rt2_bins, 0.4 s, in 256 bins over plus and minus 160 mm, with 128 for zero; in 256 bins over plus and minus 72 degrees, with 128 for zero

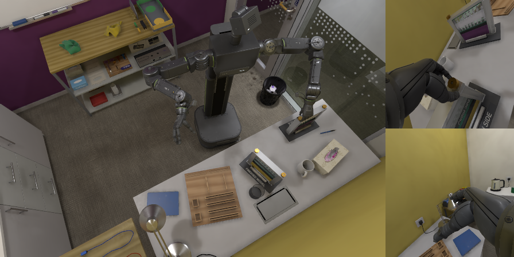R 562 -402 1296, 80 28 -53, 47 -84 27, 81, tips 13 -10 103, 18 89 104, 3 90 105, -11 90 102, -24 88 86. L 464 378 986, -2 1 -100, -96 28 2, 20, tips 12 -17 104, 13 -62 106, 6 -37 61, -9 -34 54, -18 -32 49. Base. Camera 993 -452 2291, -43 8 -90, 23 97 -2

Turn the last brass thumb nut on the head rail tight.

0 128 128 128 128 128 128 0 128 128 128 128 128 128 128 128 128 128 128 128 128 128 128 129 128 129 128 128 188 191 128 128 128 128 128 128 128 128 129 128 128 129 128 128 128 128 128 128
